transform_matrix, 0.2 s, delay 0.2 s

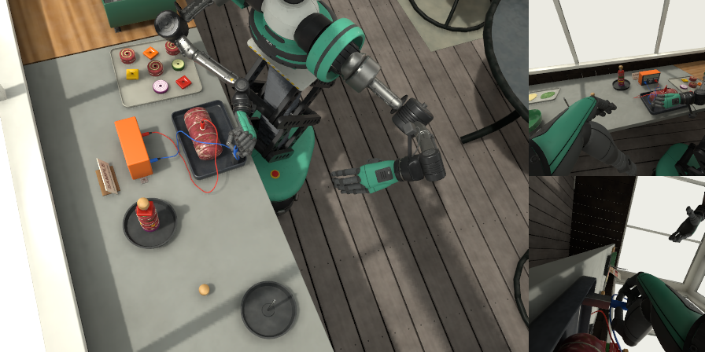R 420 164 78, 90 14 -41, -7 98 19, 0, tips 13 37 105, 18 59 108, 6 45 63, -10 43 56, -22 42 51. L 296 500 306, -13 -53 -84, -95 30 -5, 96, tips 15 12 123, 21 -106 124, 4 -106 125, -13 -107 122, -28 -104 102. Base. Camera 947 648 1422, -37 -24 -90, -71 70 10
right matrix: -0.433 -0.071 0.899 0.420 0.139 0.980 0.145 0.164 -0.890 0.188 -0.414 0.078; gripper: 0.000; thumb: 0.013 0.037 0.105; index: 0.018 0.059 0.108; middle: 0.006 0.045 0.063; ring: -0.010 0.043 0.056; little: -0.022 0.042 0.051
left matrix: -0.278 -0.952 -0.130 0.296 -0.789 0.303 -0.535 0.500 0.548 -0.046 -0.835 0.306; gripper: 0.096; thumb: 0.015 0.012 0.123; index: 0.021 -0.106 0.124; middle: 0.004 -0.106 0.125; ring: -0.013 -0.107 0.122; little: -0.028 -0.104 0.102
base: 0.000 0.000 0.000

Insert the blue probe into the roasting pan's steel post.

right matrix: -0.405 -0.076 0.911 0.422 0.092 0.988 0.124 0.163 -0.910 0.134 -0.393 0.070; thumb: 0.021 0.059 0.089; index: 0.024 0.034 0.090; little: -0.021 0.042 0.051
left matrix: -0.277 -0.952 -0.132 0.298 -0.789 0.303 -0.535 0.500 0.549 -0.044 -0.835 0.306
